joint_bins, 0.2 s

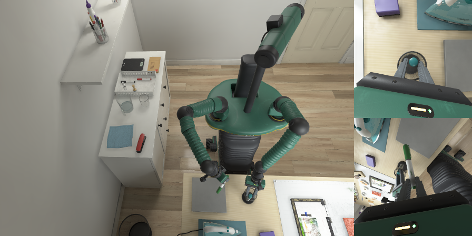R joints 57 60 76 93 147 -70 69, 499 -174 229, -9 44 -89, -76 -61 -22, 16. L joints -2 52 27 106 96 -22 80, 537 0 44, 34 -9 -94, -24 -97 0, 32. Torso joints 672. Base. Camera 956 -348 1544, -55 -9 -83, -5 100 -7

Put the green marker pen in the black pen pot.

128 128 128 128 128 128 128 1 129 127 128 129 129 128 127 90 128 128 128 128
